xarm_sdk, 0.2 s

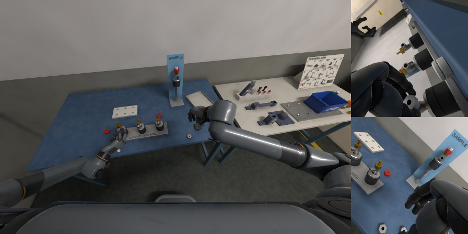R 462 -99 212, 0 1 -100, 93 37 0, 43, tips 17 17 123, 26 77 124, 6 76 124, -13 40 67. L 487 336 87, 98 18 -1, -18 96 -20, 22, tips 17 -27 124, 25 -65 125, 6 -65 125, -13 -40 66. Base. Head 0 52. Camera 125 0 697, 62 0 -79, 0 -100 0
right.set_servo_cartesian([462.3, -98.7, 212.4, 179.9, -0.4, 112.0])
right.set_gripper_position(378)
right.move_thumb(16.5, 17.3, 123.4)
right.move_index(26.3, 76.6, 124.3)
right.move_middle(5.6, 76.2, 124.4)
right.move_ring(-13.1, 40.1, 66.7)
left.set_servo_cartesian([487.5, 335.7, 86.9, -91.6, 78.3, -81.1])
left.set_gripper_position(194)
left.move_thumb(17.1, -26.6, 123.9)
left.move_index(25.1, -64.9, 124.9)
left.move_middle(5.6, -65.1, 125.1)
left.move_ring(-13.1, -40.1, 66.3)
base.move(0.0, 0.0, 0.0)
head.move(0.0, 51.9)

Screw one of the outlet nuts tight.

right.set_servo_cartesian([462.4, -99.0, 212.4, 179.9, -0.4, 112.0])
right.set_gripper_position(379)
right.move_thumb(16.8, 16.7, 123.6)
right.move_index(26.2, 76.6, 124.2)
right.move_ring(-13.2, 40.1, 66.2)
left.set_servo_cartesian([487.8, 337.2, 87.0, -269.2, 79.4, -258.7])
left.set_gripper_position(55)
left.move_thumb(17.6, -36.6, 120.8)
left.move_index(25.1, -62.1, 123.4)
left.move_middle(5.6, -61.8, 122.6)
left.move_ring(-13.1, -40.2, 64.4)
